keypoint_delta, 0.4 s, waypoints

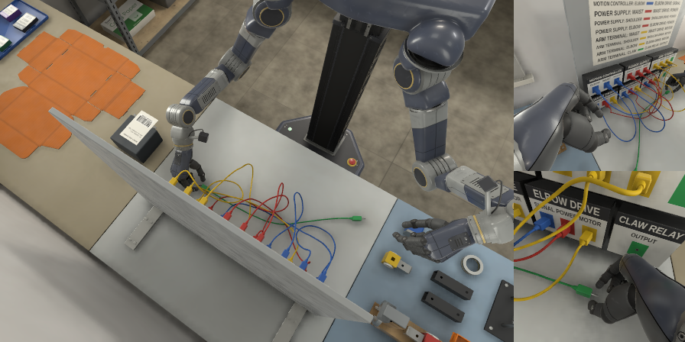R -221 1036 385, 39 89 -24, -53 0 -85, 12, tips 15 28 124, 15 66 125, 7 44 75, -9 40 66, -22 40 59. L 321 785 169, -50 79 35, 73 16 67, 11, tips 15 -28 124, 15 -65 125, 7 -43 74, -10 -40 66, -21 -39 59. Base. Camera 1056, -2 92 38, 100 3 0

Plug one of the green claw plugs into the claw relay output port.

R516505489498500496503500505t500505500i500497500m500500500r500500500l500500500 L500500500500500500500500500t500500500i501501500m500500499r500500500l499500500 B500500500
